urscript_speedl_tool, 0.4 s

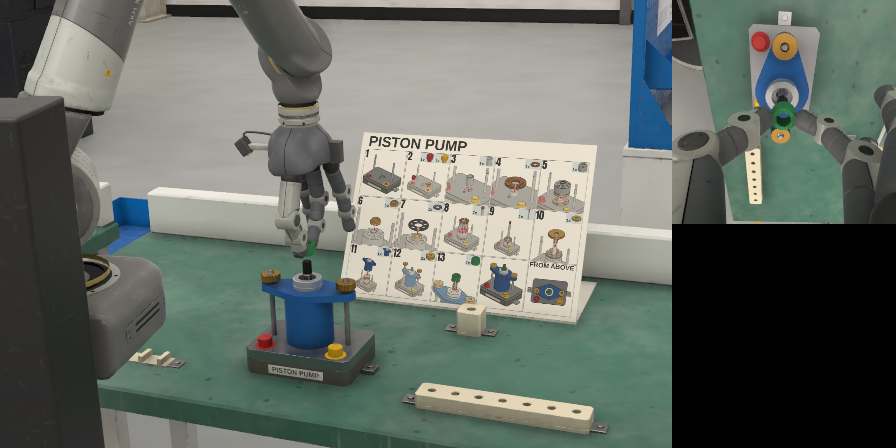R -67 539 1582, 1 100 1, 39 -1 92, 20, tips 0 -23 176, 30 94 177, 0 20 178, -30 95 177. Base. Camera 745, -1 31 95, 100 4 0

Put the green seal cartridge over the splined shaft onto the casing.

speedl(in_tool([0.000, -0.003, 0.015, 0.00, 0.00, -0.01]), a=5)
rq_move(246)
set_thumb([0.000, 0.000, 0.000])
set_index([0.000, 0.000, 0.000])
set_middle([0.000, 0.000, 0.000])
set_ring([0.000, 0.000, 0.000])
set_base([0.000, 0.000, 0.000])
